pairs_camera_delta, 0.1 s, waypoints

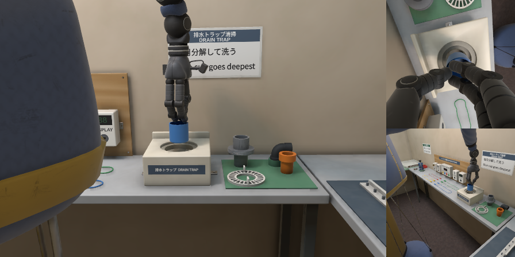R -38 -39 966, 2 97 24, -31 24 -92, 0, tips 0 -9 175, 15 6 177, -15 6 177. Base. Camera 373, -2 -97 -24

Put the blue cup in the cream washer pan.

position x=-6 y=+16 z=+6 rotation rx=-0.1 ry=-6.0 rz=-0.9 thumb thumb_x=+0 thumb_y=+36 thumb_z=-25 index index_x=+0 index_y=-27 index_z=-16 middle middle_x=+0 middle_y=-27 middle_z=-16 | base forward=+0 left=+0 turn_left=+0.0
